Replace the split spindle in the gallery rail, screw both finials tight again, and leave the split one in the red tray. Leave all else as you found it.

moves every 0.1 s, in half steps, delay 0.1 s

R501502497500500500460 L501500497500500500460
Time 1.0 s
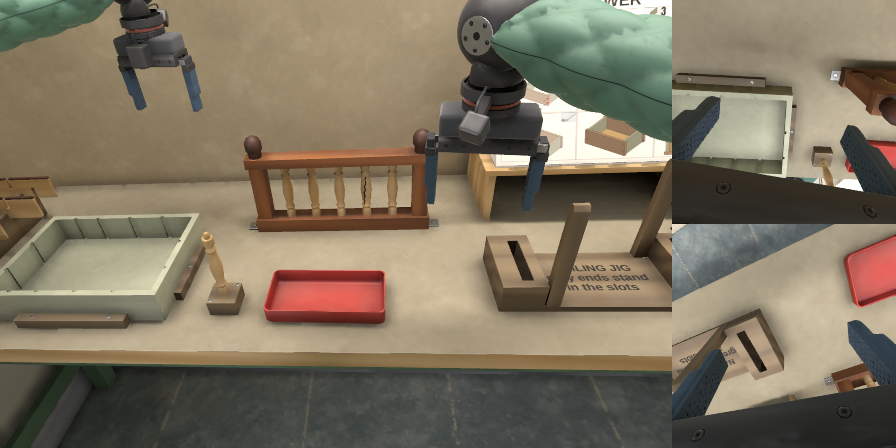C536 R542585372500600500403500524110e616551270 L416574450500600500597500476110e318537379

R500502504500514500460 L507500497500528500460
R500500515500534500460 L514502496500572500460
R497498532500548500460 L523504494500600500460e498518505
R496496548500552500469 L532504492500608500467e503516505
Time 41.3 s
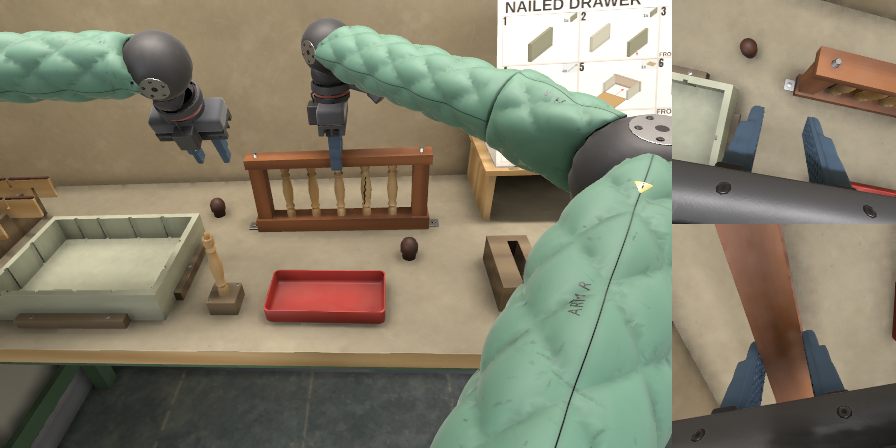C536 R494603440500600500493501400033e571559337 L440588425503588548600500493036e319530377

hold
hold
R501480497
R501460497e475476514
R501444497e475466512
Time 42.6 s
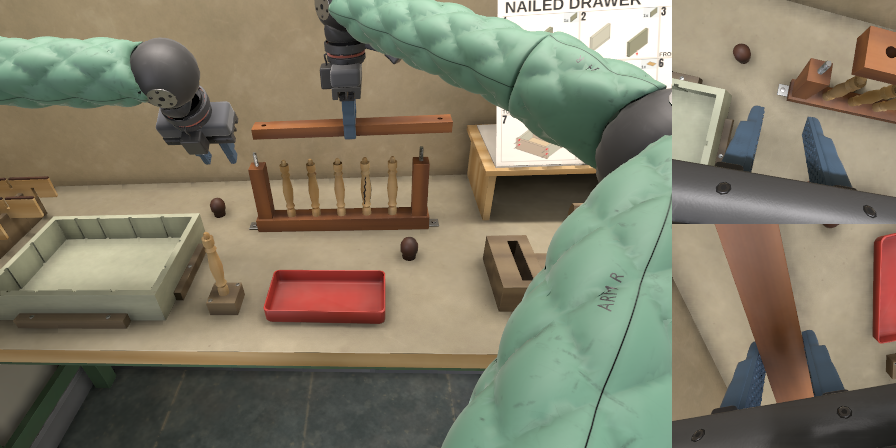C536 R503586438500600501493501400033e575552332 L444589426504585553600500493036e322530379

R591478473e527488472 L577526504514500498500e544508519
R603478470e531492468 L591530507514500498500e560512525
R613478468e535492462 L600536507515500500500e574518527
R621478466e537492456 L609540507515500500500e588520528
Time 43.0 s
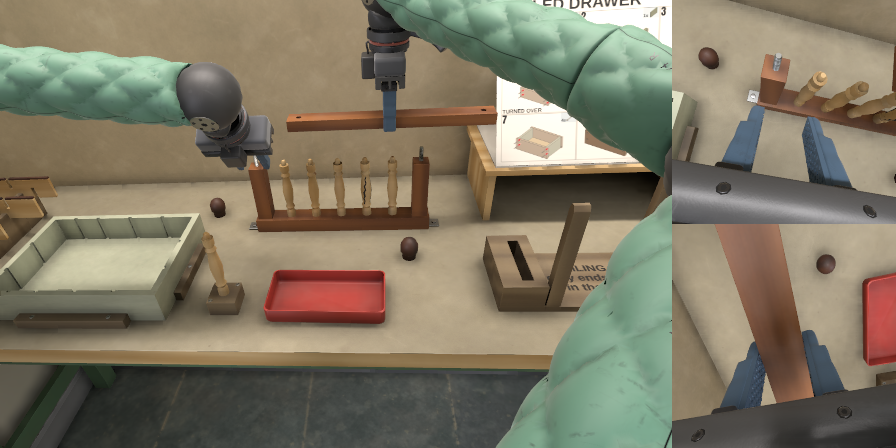C536 R521582432500600501493501400033e585550323 L460594427505579562600500493036e337531384

R627478466e538494454 L614542509514500498500e595524525
R626476464e535494455 L613538507514500498500e595524520
R626476464e532494455 L608538505515500500500e591526515
R620476465e527492459 L594530503515502500500e579522510
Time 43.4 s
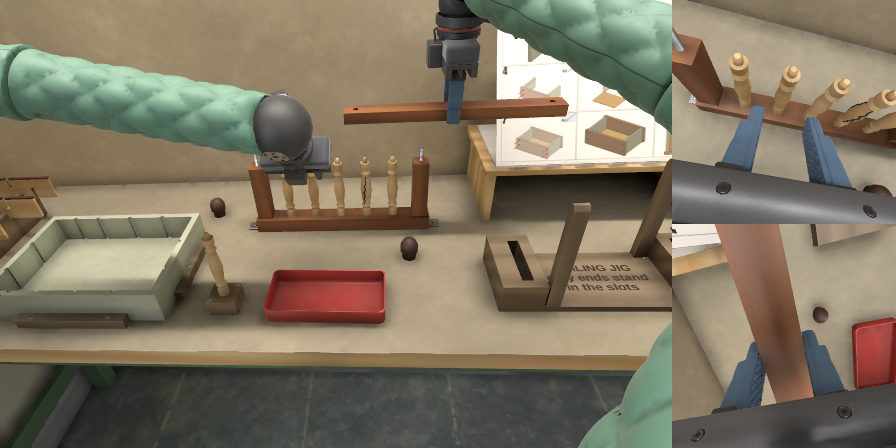C536 R547577425500600501493501400033e595550310 L483603429505572569600500493036e361534389

R614478465e523492463 L580526503514502498500e562520507
R605480469e519494469 L565522503514500498500e550518503
R595484472e513494476 L554518504514500498500e541516503
R583486475e510492482 L541510503514500498500
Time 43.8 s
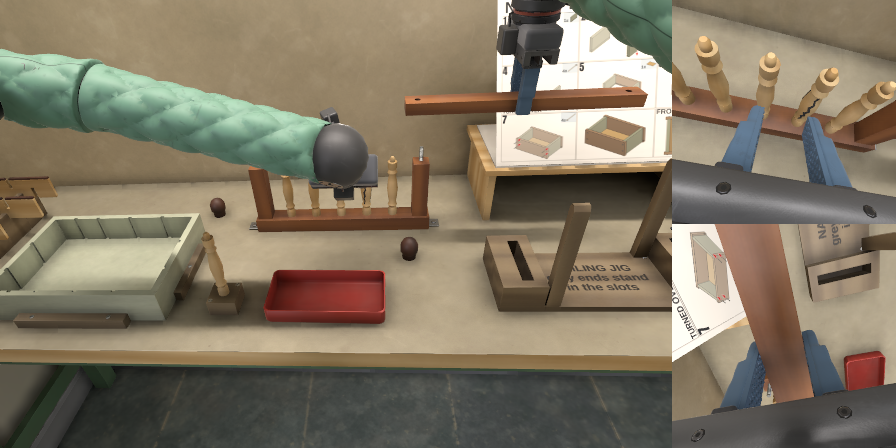C536 R571572419500600501493501400033e602550299 L500609430505565576600500493036e379538390

R571488478 L527506501513502499500
R558490482 L513504499509500500500
R549490486 L506502499504500500500
R536494488
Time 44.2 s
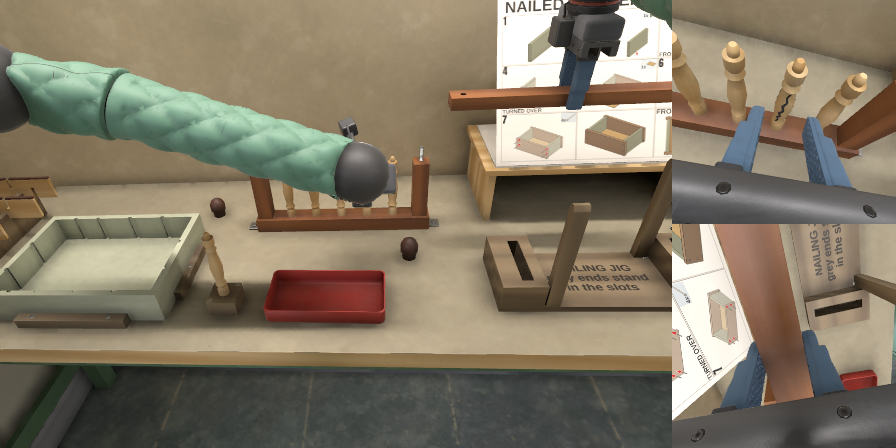C536 R587570414500600500493500400033e606550293 L506610430506558581600500493036e386540390

R526496490
R515498493
hold
hold
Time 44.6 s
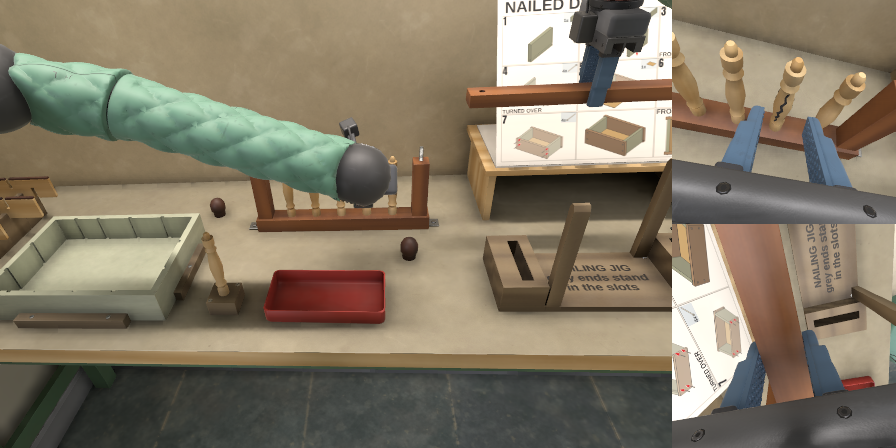C536 R592569413500600500493500400033e607550291 L507610430506557582600500493036e387540390

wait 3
L501502497
hold
L500502500
hold
hold
L503506505
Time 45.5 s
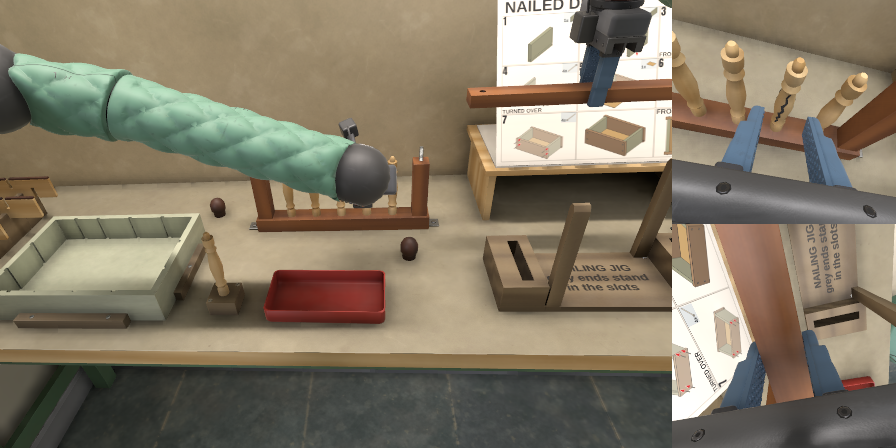C536 R592569413500600500493500400033e607550291 L506610431506557582600500493036e386540390

L502512514
L503518521
L504518522
L504516522e493508503
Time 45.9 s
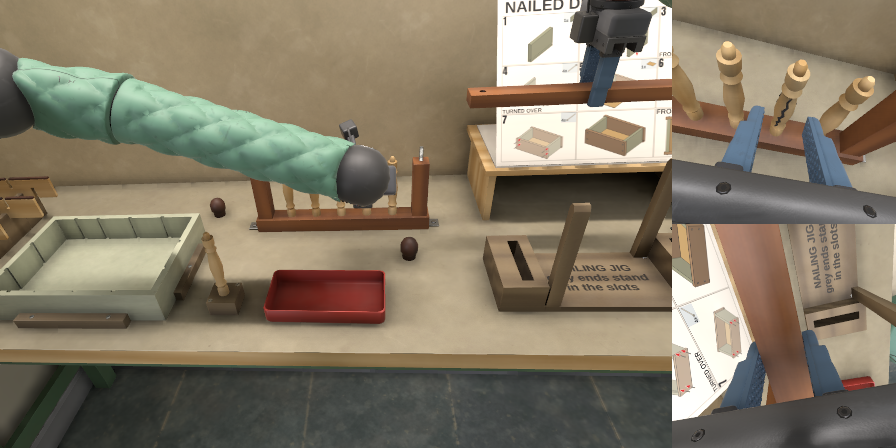C536 R592569413500600501493501400033e607550291 L506613434506557582600500493036e386542391

L503516521
L503516521
L504518518
L501510513
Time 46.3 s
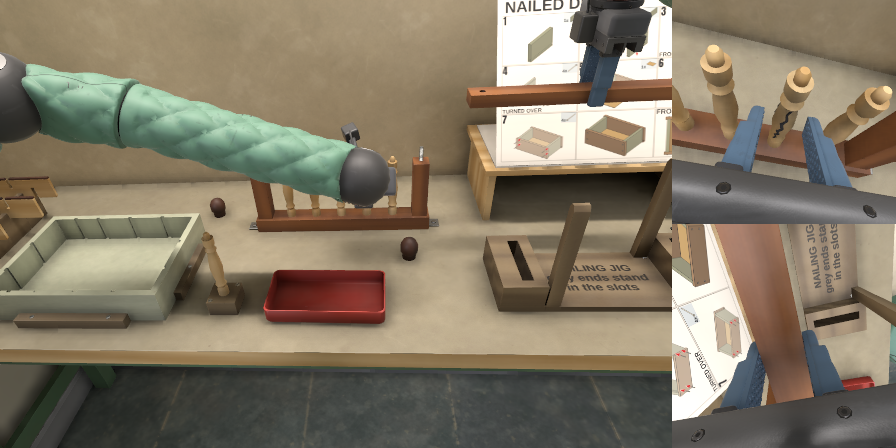C536 R592569413500600501493501400033e607550291 L507616438506557582600500493036e387544391

L501504506
R501500497
hold
L503500497500500500473
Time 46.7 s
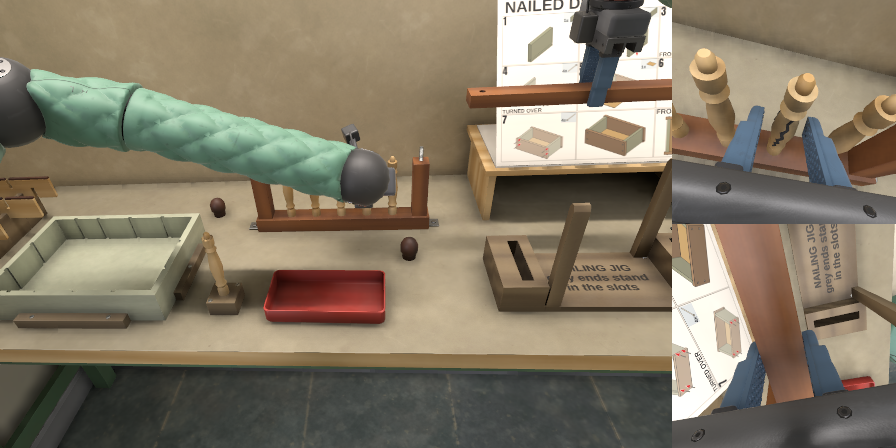C536 R592569413500600500493500400033e607550291 L507617441506557582600500493036e387545391

hold
hold
hold
hold
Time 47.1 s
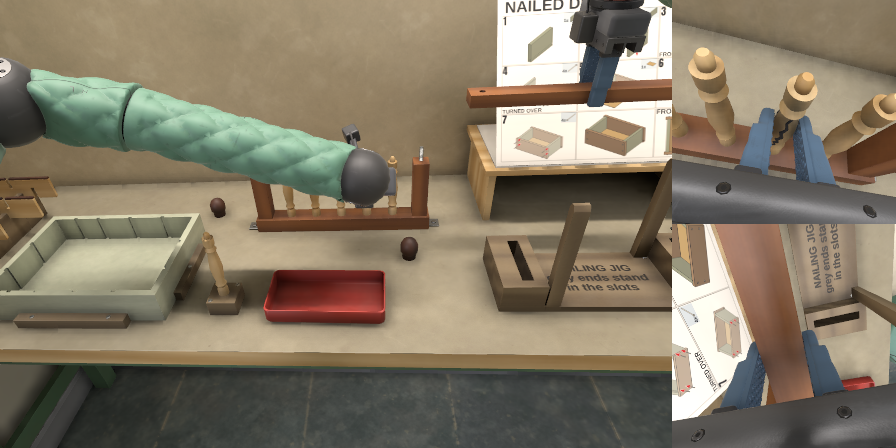C536 R592569413500600500493500400033e607550291 L507617441506558582600500493019e388545391

hold
L501482497
L500466496496504502500e472476497
L502466486478522506500e445474499
L503478468459542508500e422486503
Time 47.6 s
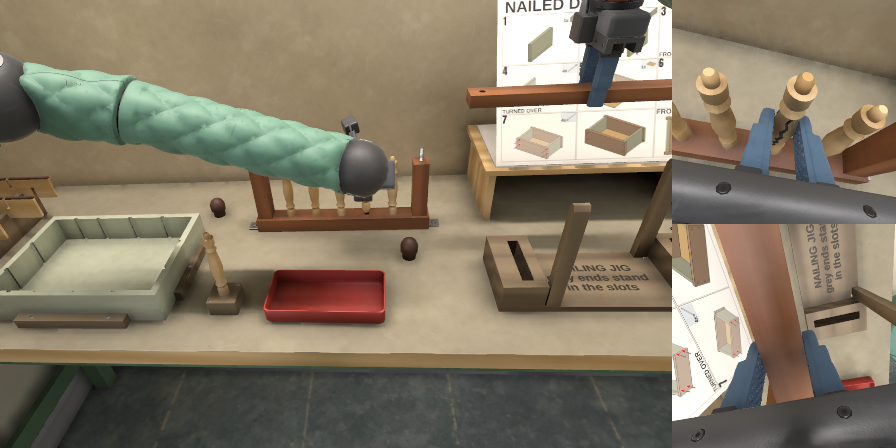C536 R592569413500600500493500400033e607550291 L507613440508560580600501490019e387543391

L501488449450552512500e416494504
L496494434448556517500
L492500416449556523500
L485504401451554527500
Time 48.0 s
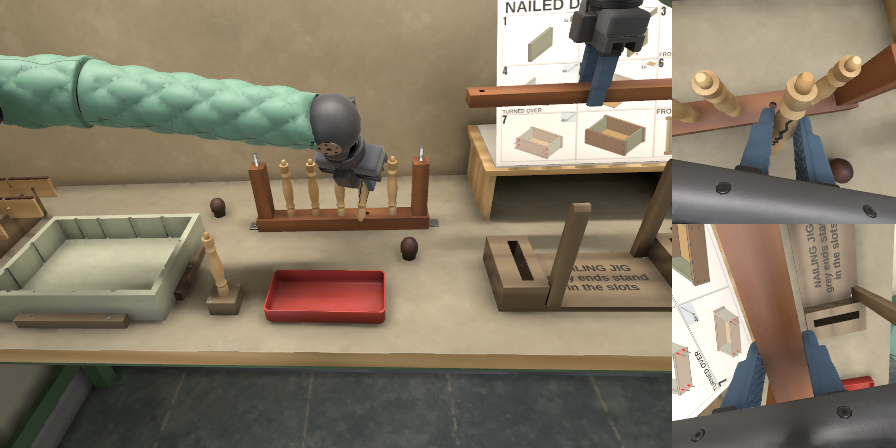C536 R592568413500600500493501400033e607550291 L506611429524584549589501454019e374541391

L480508386453554532500e477510502
L473510378458554537500e492506502
L467512376462556542500e507504501
L463512385465556545500e518504501
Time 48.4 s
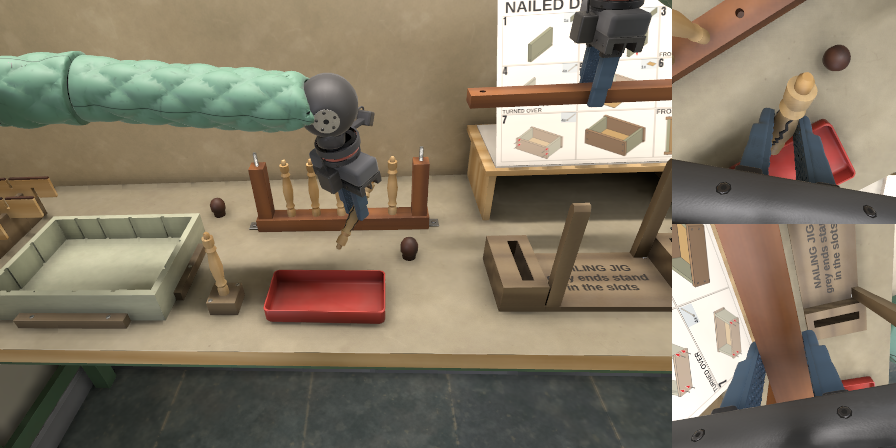C536 R592569413500600500493500400033e607550291 L501612406513598513565501424019e372542392

L459512400470556549500e530500499
L458514418475556551500e543498498
L459528440481554555500e556500496
L463548458486554555500e564506495
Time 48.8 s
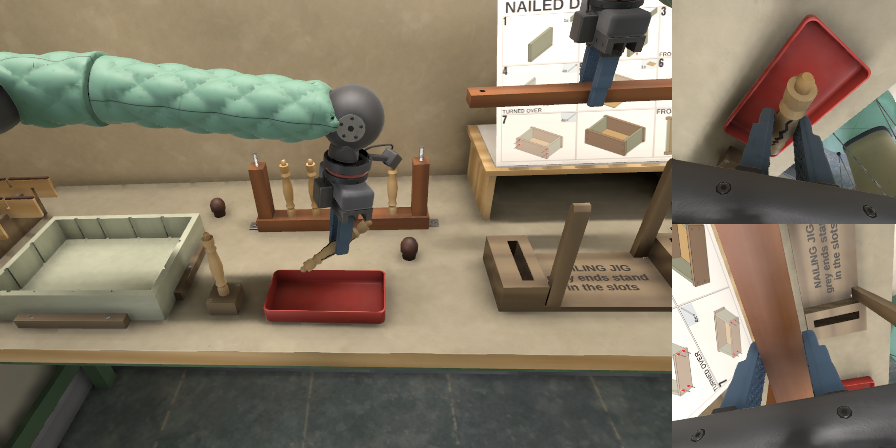C536 R592569413500600500493501400033e607550291 L492615388480598494530501405019e380541391

L472564473491556557500e586490485
L482566489496552554500e601460471
L492542497501532535500e570460475
L497516499501512513500e517478490
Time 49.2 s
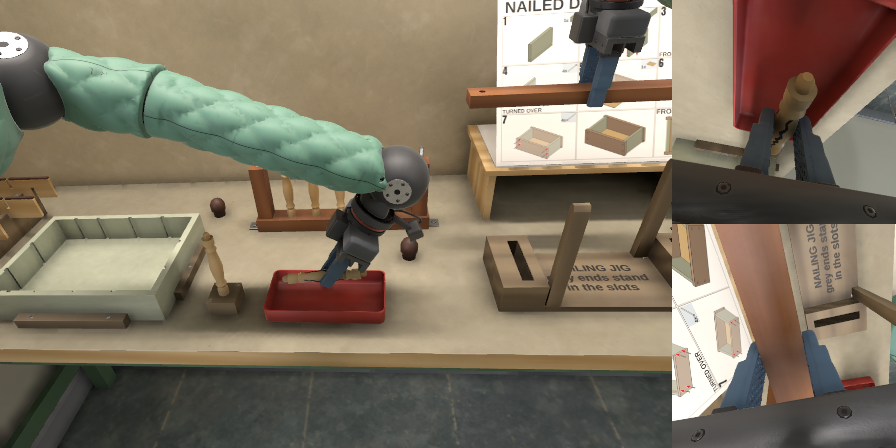C536 R592569413500600500493500400033e607550291 L487627384444583504493500400019e400538387

hold
hold
hold
hold
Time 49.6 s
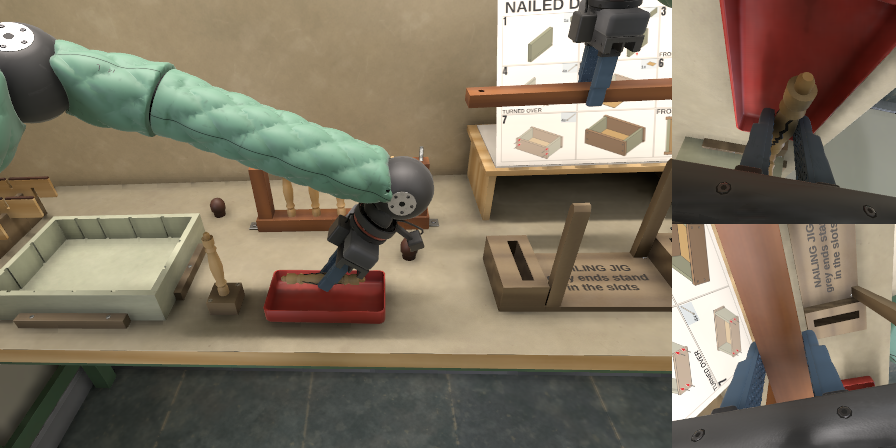C536 R592568413500600500493500400033e606550292 L486628384443582505491500400019e404535386

L505500496
L505502496
hold
hold
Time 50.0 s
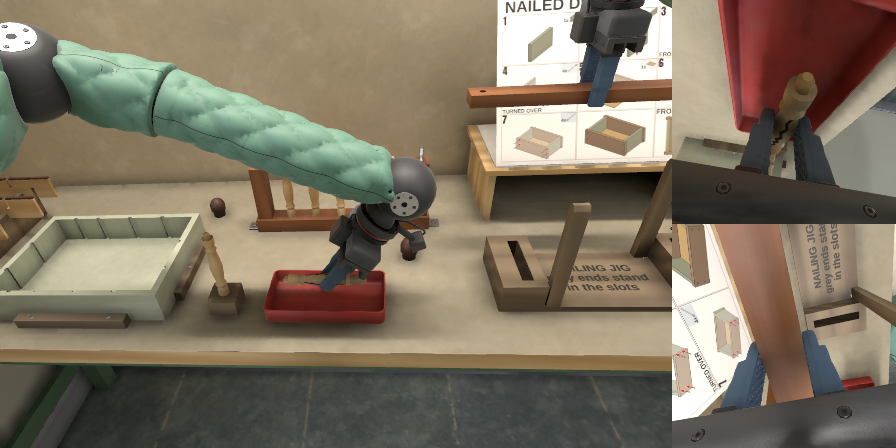C536 R592569412500600501493501400033e607550291 L487628384443582505491500400019e404536385

hold
hold
L502524499
L503544501
L501550502
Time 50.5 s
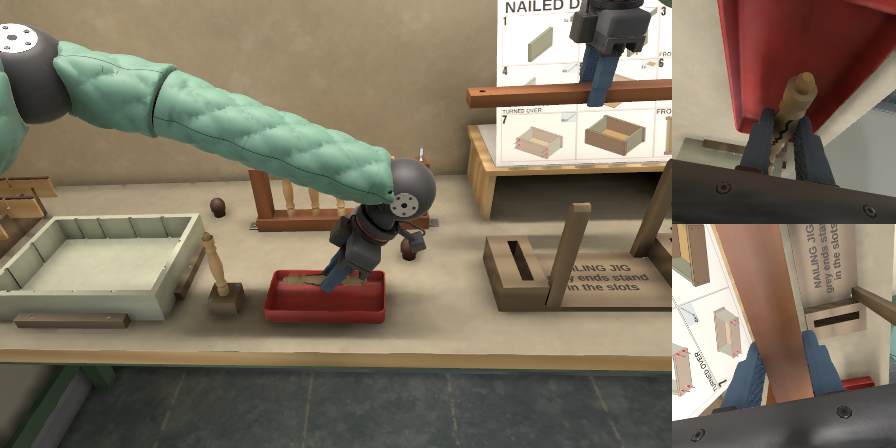C536 R592569413500600501493501400033e607550292 L487629384443582505491500400019e405537386

L501536502502498499500
L502524499
L502510499500500500519
hold
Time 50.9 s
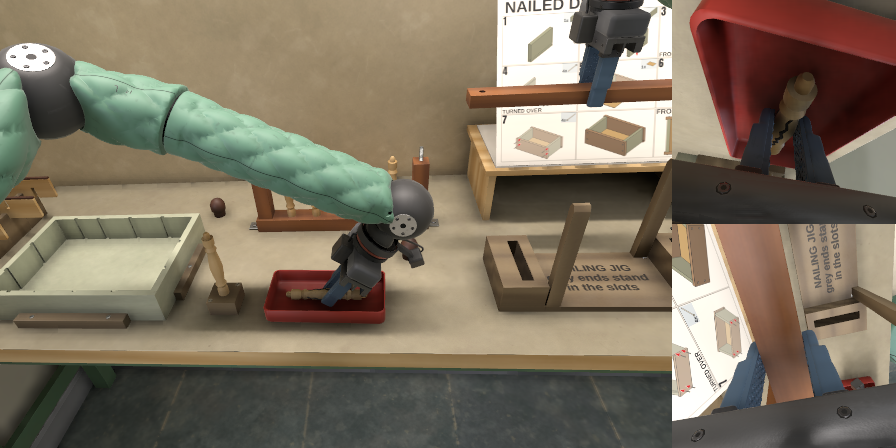C536 R592569413500600500493500400033e607550292 L487637384443582505492500400019e406542387

hold
hold
hold
hold
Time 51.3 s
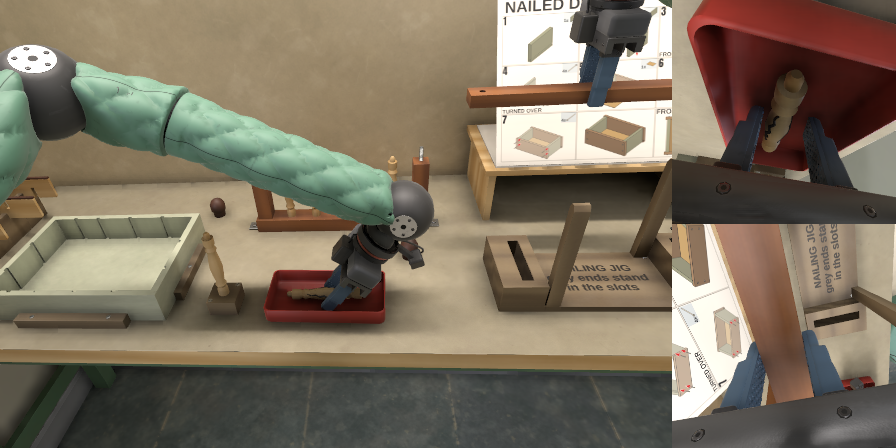C536 R592569413500600501493501400033e607550292 L487638384443582505492500400038e406542387

hold
hold
L499500498
hold
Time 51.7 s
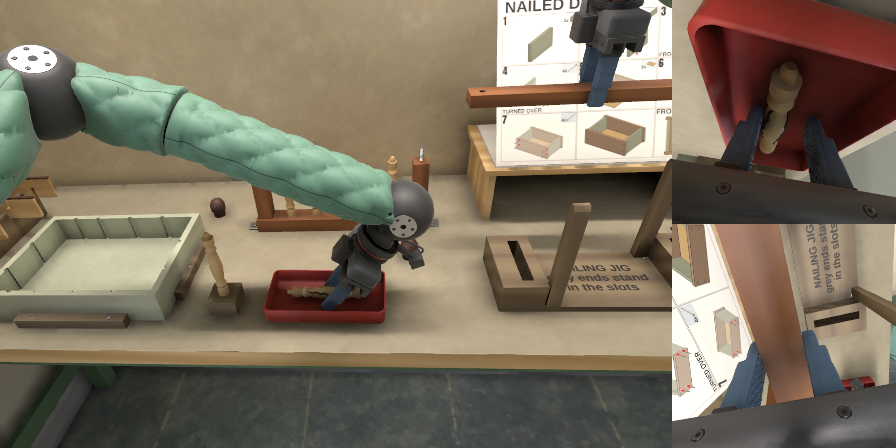C536 R592569413500600500493500400033e607550292 L487638385443582505492500400038e406542387

hold
hold
L502472499e483474497
L501444497500498500503
L494438496500492491500
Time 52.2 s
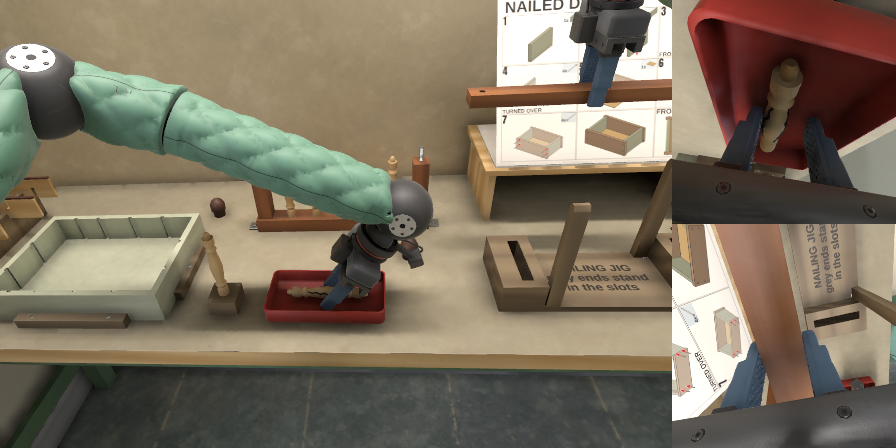C536 R592569413500600500493500400033e607550292 L486636385443582505491500400038e405541387

L482450495500484480500
L466450498500478476500
L451448498500478476500e381470509
L436438499501480478500e364462501
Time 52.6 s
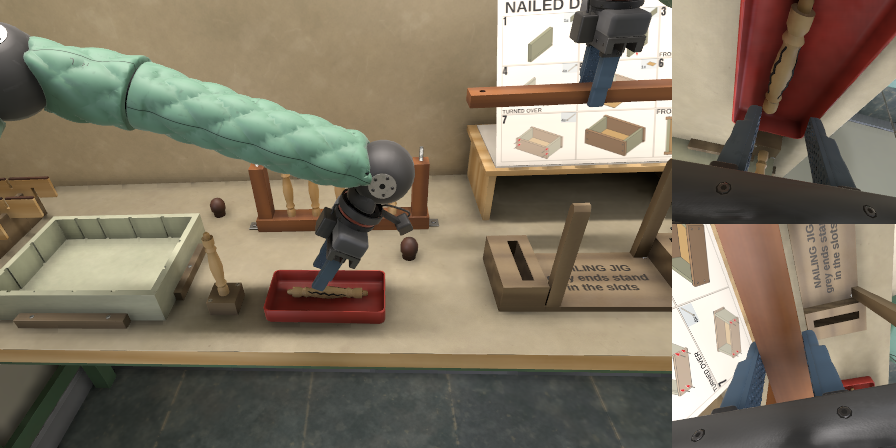C536 R592569413500600501493501400033e607550292 L483624384452588500501500400041e393534387

L422426498503480477500e347460493
L411420499503480477500e332464485
L405422500504480476500e328470476
L406426501505478478500e329480468
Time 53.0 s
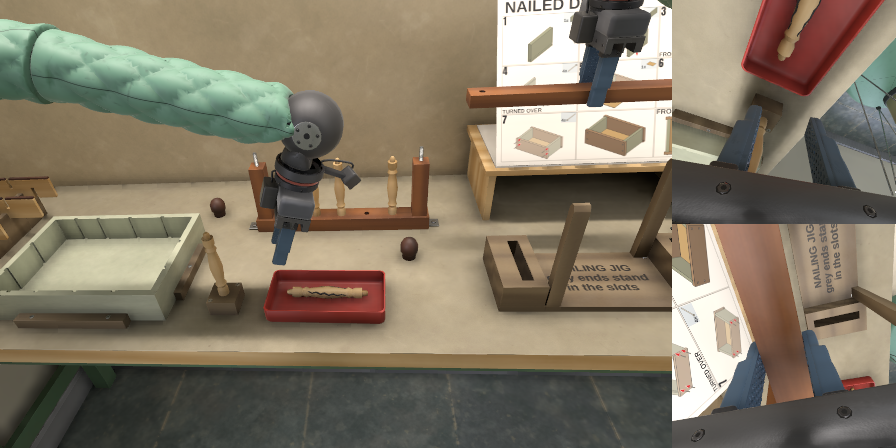C536 R592569413500600500493501400033e607550291 L467609385469595495516500401041e365526386

L414436500505478478500e340488463
L430452501505480478500
L445464501508480479500
L465486501508480479500
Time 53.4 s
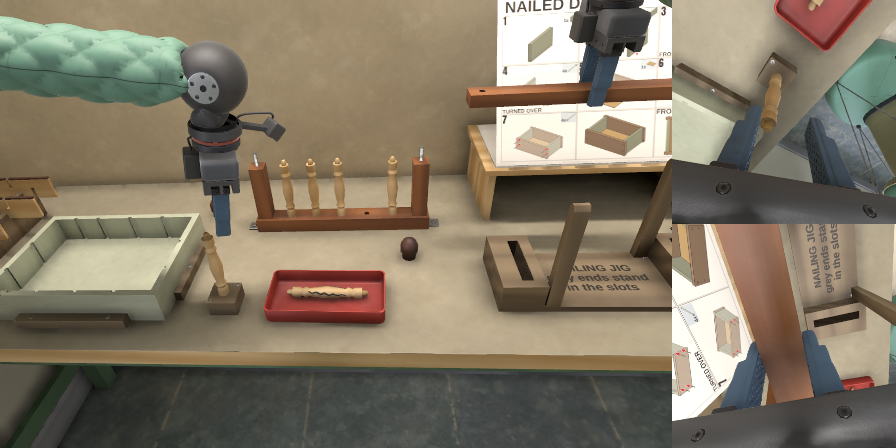C536 R592568413500600501493501400033e607550291 L448595385486599496531500405041e335522380

L478498501509480481500
L489504501504488489500
hold
L504502498500500500500
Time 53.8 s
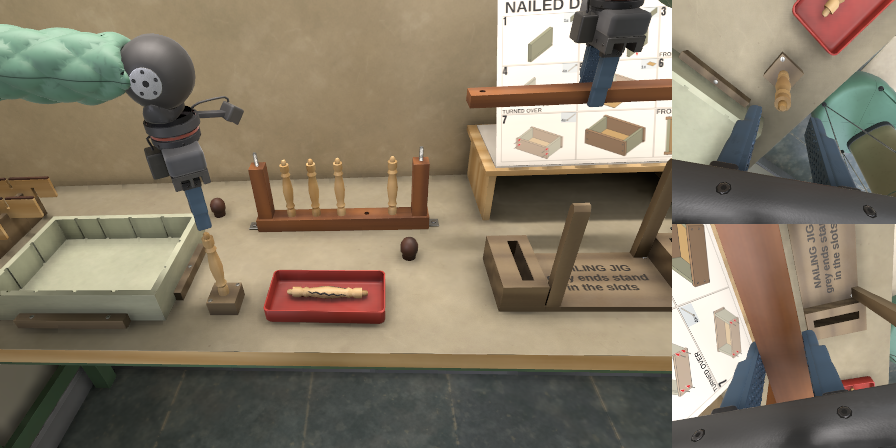C536 R592569413500600500493501400033e607550291 L442593386499600500543500410041e322524376

hold
L501502497
L499516498
L501532497e479518498
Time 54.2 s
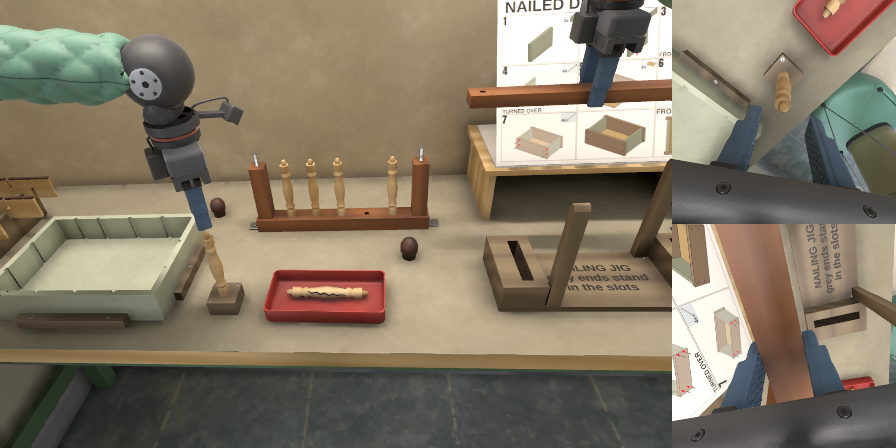C536 R592569413500600500493500400033e607550291 L443594386500600500543500410041e322524376

L502542499e480520500
L502542499e480522500
L502540499e478524501
L501540497e477526502
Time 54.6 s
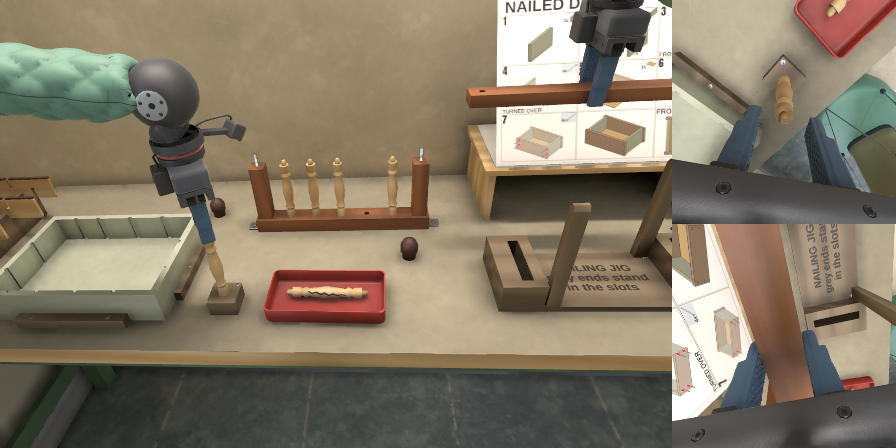C536 R592569413500600500493501400033e607550292 L442601386500600500543500410041e322527377

L501540497502500499500e478524501
L501538497
L504526498
L502512499
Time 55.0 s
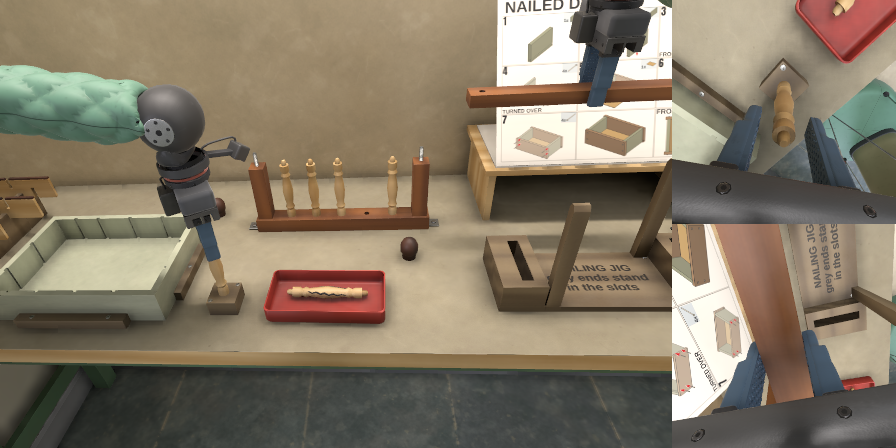C536 R592569413500600501493501400033e607550291 L442609386500600500543500410041e322530379

hold
L501500497
L503500497500500500467
hold
L502500499
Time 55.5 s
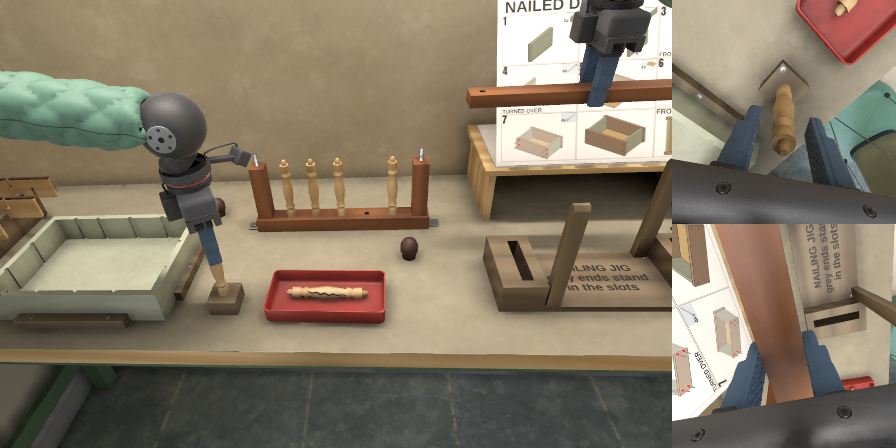C536 R592569413500600501493501400033e607550291 L442611386500600500543500410041e323531379

hold
hold
hold
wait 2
L501482497
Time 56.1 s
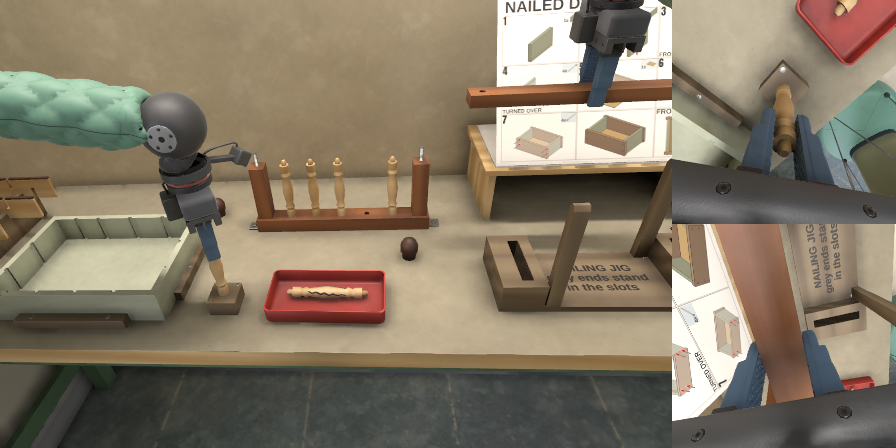C536 R592569413500600500493500400033e607550291 L443611386500600500543500410017e323531379

L503462497
L512456497500496500500
L523464498500492500500e498482492
L540470501500490500500
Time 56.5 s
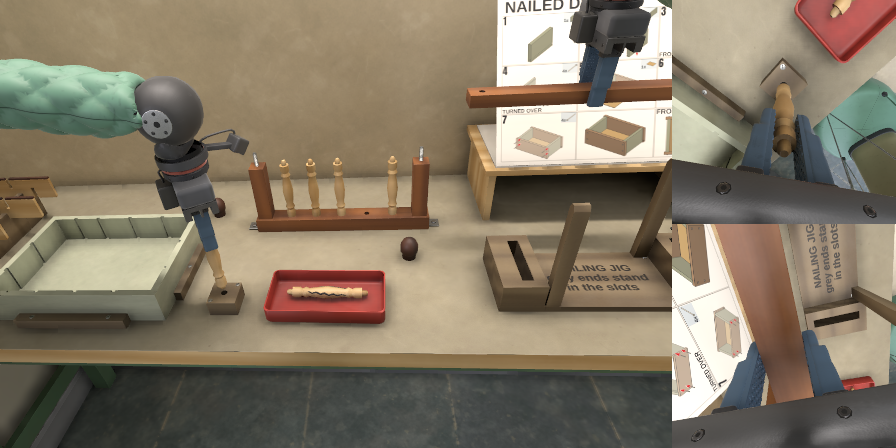C536 R592569413500600500493500400033e607550291 L443605386500600500544500410017e323529378

L554476504500490500500
L572478504500492500500
L585482507500492500500e561486514
L599482523500490500500e576486516
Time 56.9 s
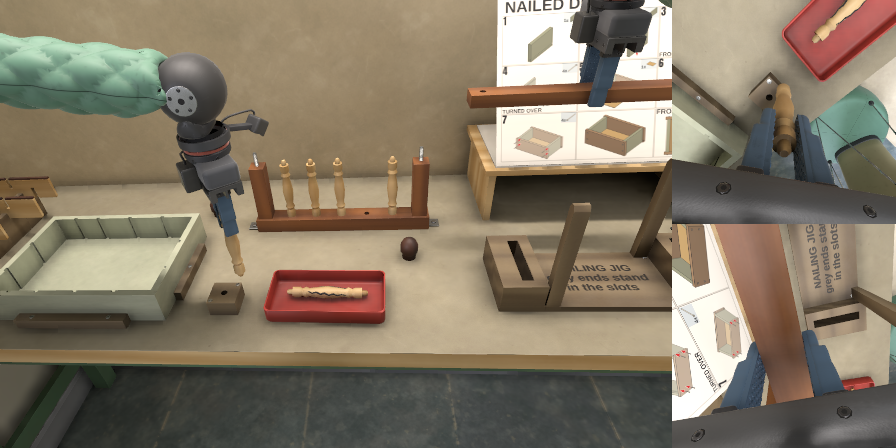C536 R592569413500600500493500400033e607551291 L454599387500600500550500413017e333525380

L606482544502490499500e583494517
L606484568502490499500e585504518
L599484586502490499500e582510515
L590486600502490499500e579516514
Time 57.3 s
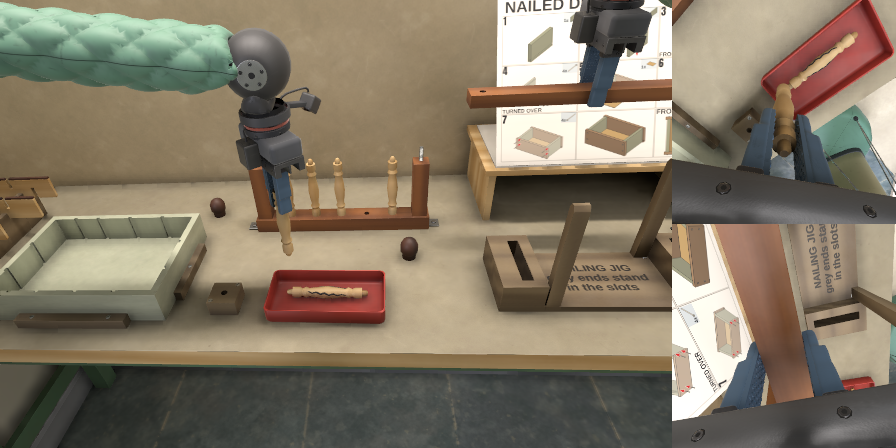C536 R592569413500600501493501400033e607550291 L475595395500600500556500417017e354522384

L583488605502490499500e574522512
L574492603502490499500e571524511
L569498602502490499500e570526509
L560504591502492499500e565528507
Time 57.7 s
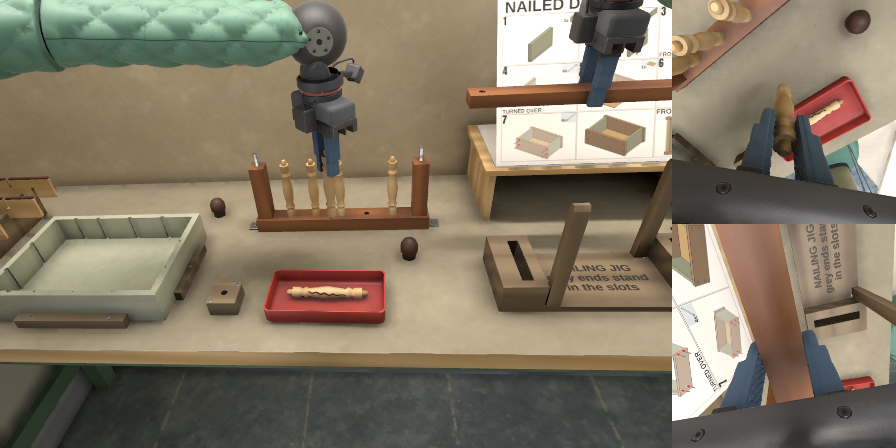C536 R592569413500600500493500400033e607550292 L493593417500600499562500421017e374526386

L551514578502492499500e555530505
L543524564502490499500
L533532549503490501500
L523546536503490501500
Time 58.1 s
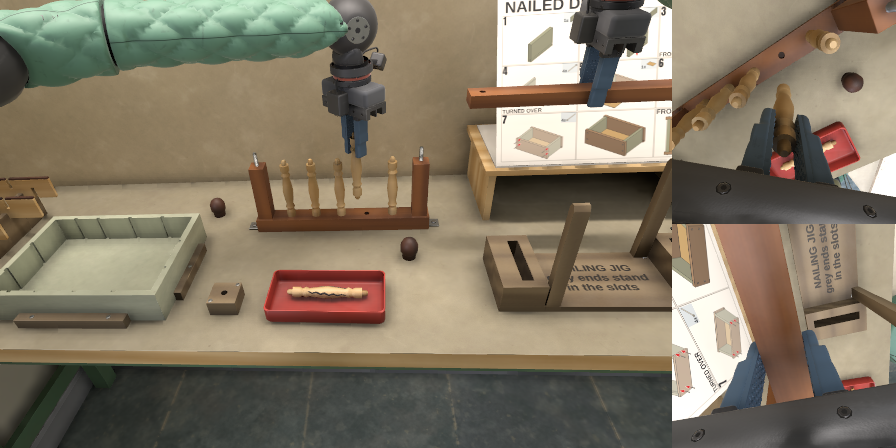C536 R592569413500600500493500400033e607550291 L504595433500600499567499425017e390531387

L515554524502490499500
L507546510e495522509
L503532501
L501512497
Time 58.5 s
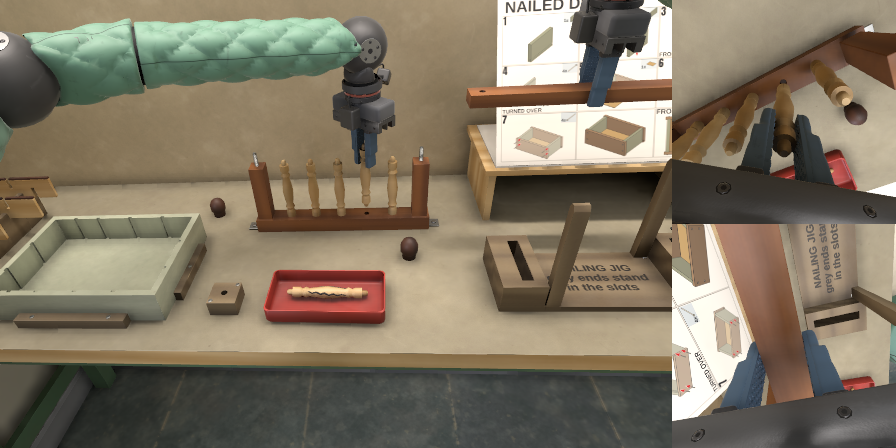C536 R592569413500600500493500400033e607550291 L507605439500600500571500430017e395538388

hold
hold
hold
L502502499
L502506499
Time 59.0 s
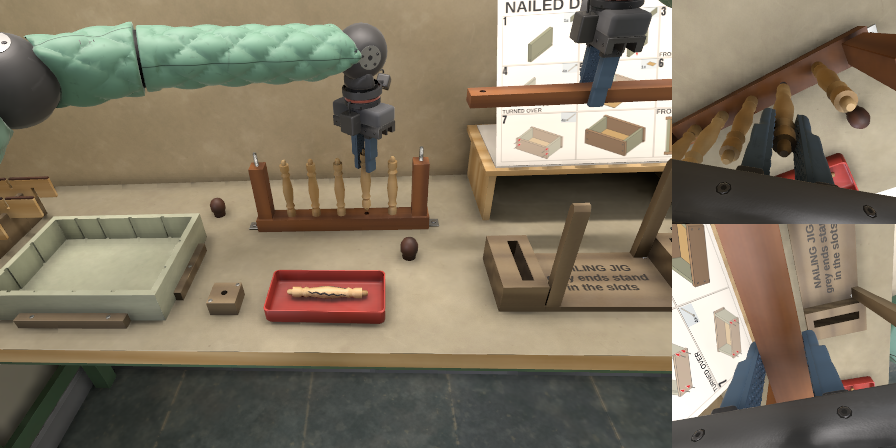C536 R592569413500600501493501400033e607550291 L507606439500600500571500430017e395538388

L501510497
L501512497
L502510499
L502510499
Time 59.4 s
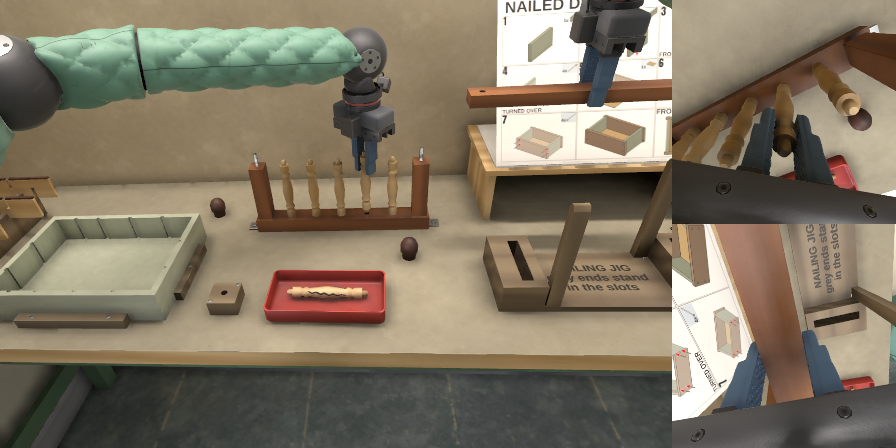C536 R592569413500600500493500400033e607550291 L507608439500600500571500430017e395539389

L501510497
L501510497
L501510497
L501510497
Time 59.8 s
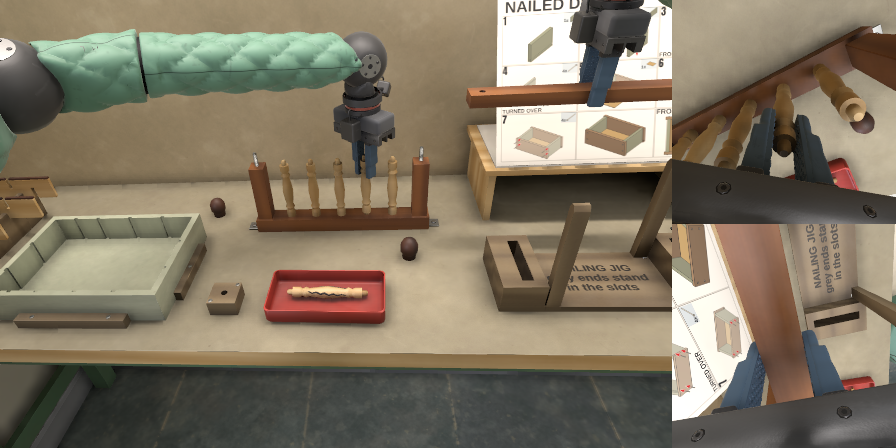C536 R592569413500600500493500400033e607550291 L507610439500600500571500430017e395540389

L502508499
L502506499
hold
hold
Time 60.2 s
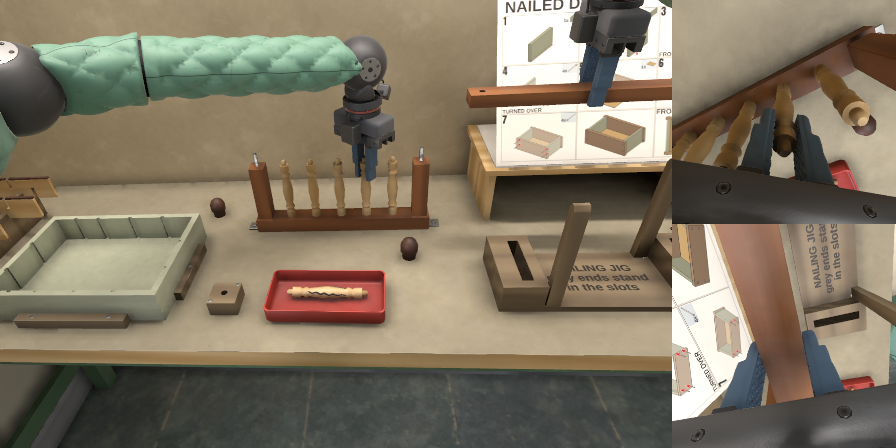C536 R592568413500600501493501400033e607550291 L507611439500600500571500430017e395541389

L502500499
hold
hold
hold
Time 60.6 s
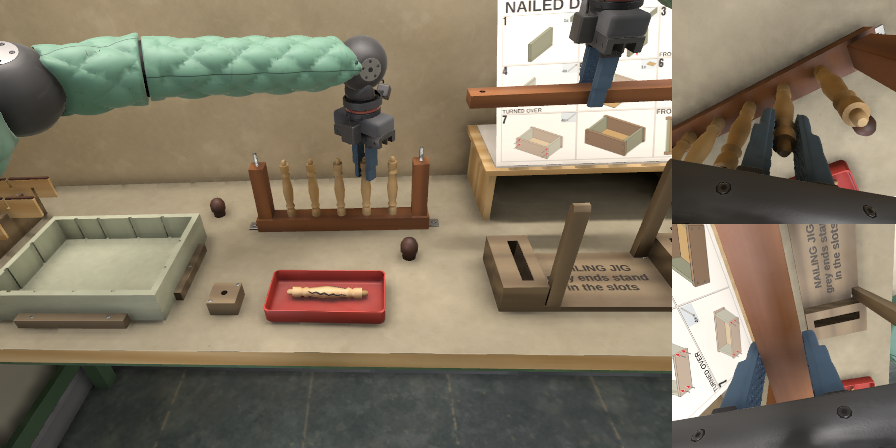C536 R592569413500600500493500400033e607550291 L507611439500600500571500430017e395541389

hold
hold
L501500497500500500514
hold
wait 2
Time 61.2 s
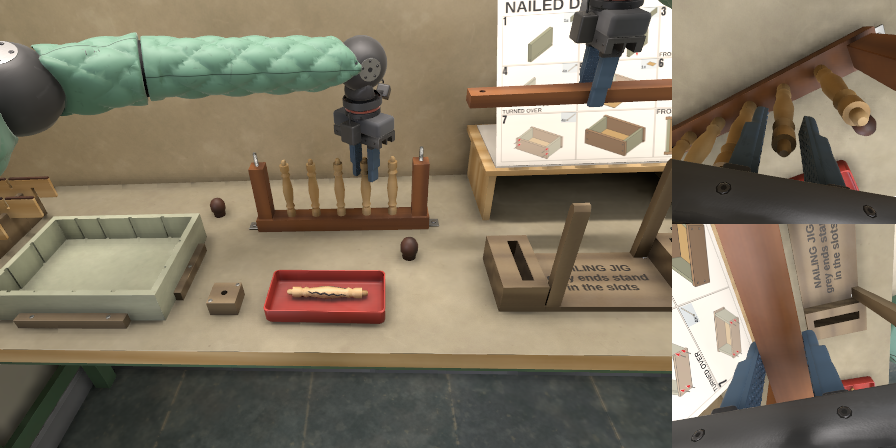C536 R592569413500600500493500400033e607550291 L507611439500600500571500430031e395541389

R499500498 L503484497
R491502500 L503444497
R479504503 L498412496501490502523e484458490
R468506506 L488410497501464502500e479448488
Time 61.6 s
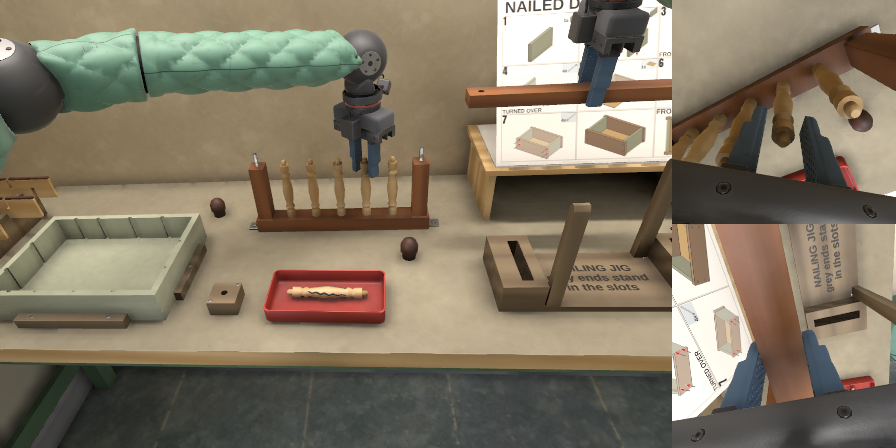C536 R592569413500600500493500400033e607550292 L507608439500600500571500430031e395539389

R456510509 L473426495500444500500e460450490
R444512513 L455448492500436500500e438458493
R433514518 L435466488500434500500e419460496
R420516522 L412480485500432500500e396462495
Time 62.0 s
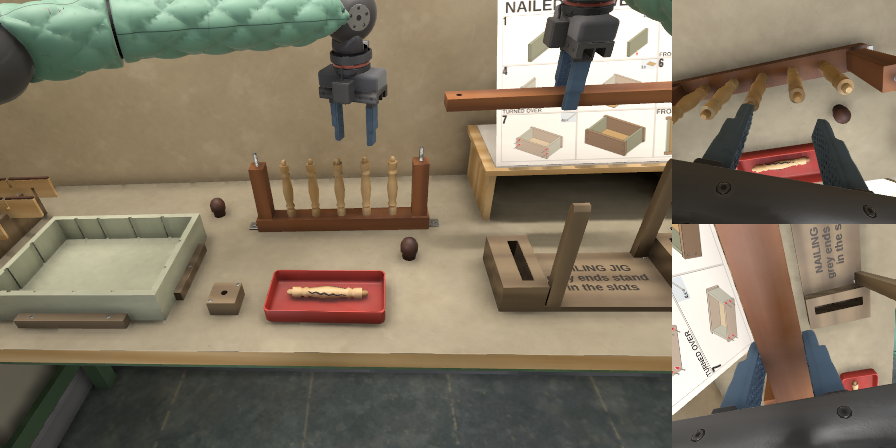C536 R582570415500600501493501400033e605551295 L502590438500600500591500458054e390528386

R409518522 L394494485500432500500e380466493
R397520525 L380502487500432500500e370472489
R389520527 L375506496500434500500e368480486
R382524530 L374510508500434500500e375486483
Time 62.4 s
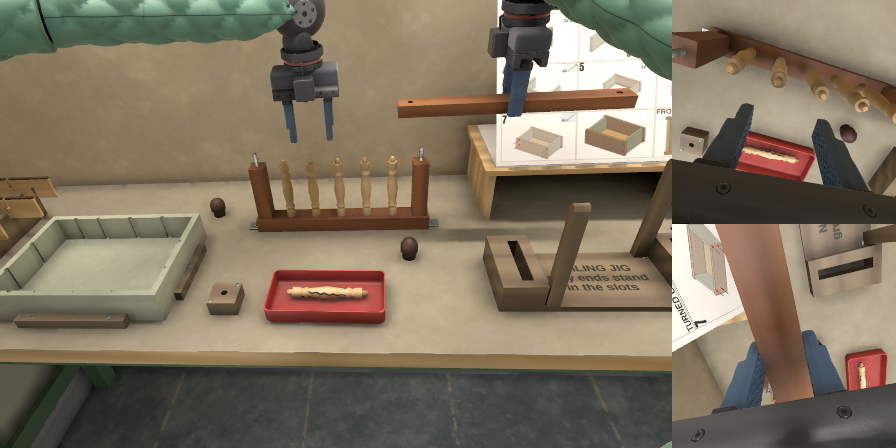C536 R563574421500600500493500400033e600551303 L480588436500600501600500506054e369520384

R376524531 L372508524498432501500e383492481
R379524529 L379510538498434501500e397500481
R382526530 L383512547500434500500e407506484
R384524531 L392520552500434500500e421510486
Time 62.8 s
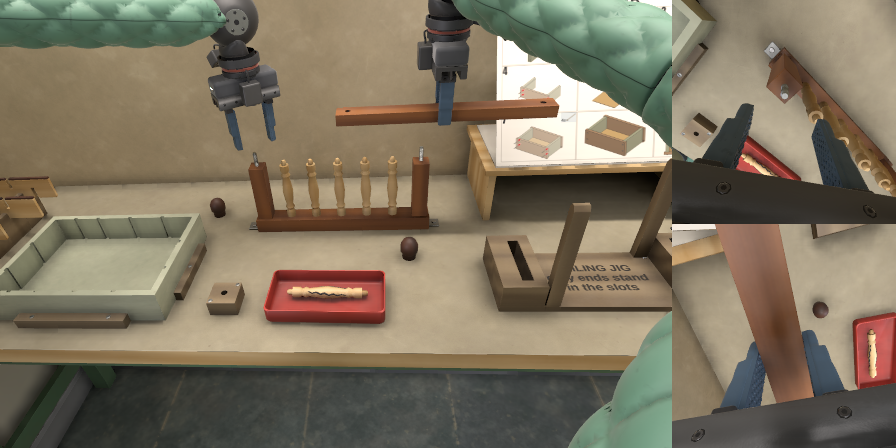C536 R537579428501600500493500400033e592551315 L453590441500600500585500552054e347517380

R390522529 L402532554501434502500e434516491
R397522525 L415554550501432502500e446526496
R411522521 L433578537500434500500
R424522517 L453602526500434500500e457568516
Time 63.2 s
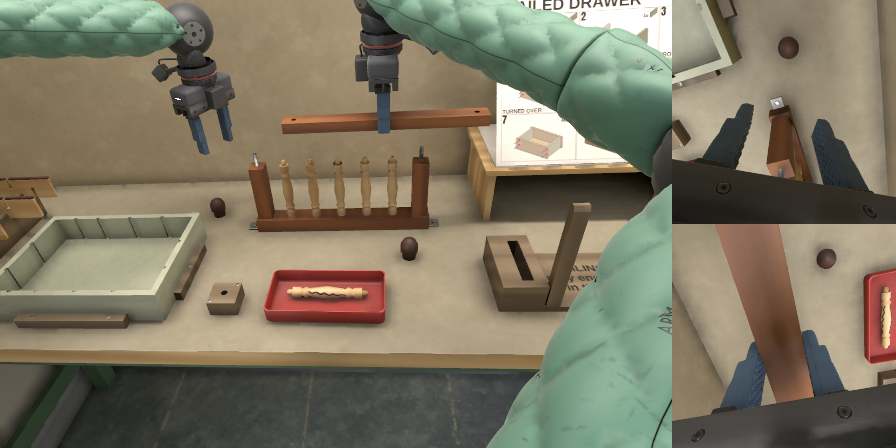C536 R513584435500600500493500400033e581551327 L432597453500600500551500586054e336518378

R437520516 L470608516501434502500e467572520
R449520513 L485602507501434502500e481556515
R459520508 L496572500502444499500e491530509
R472520502 L500538496502468499500e491518504
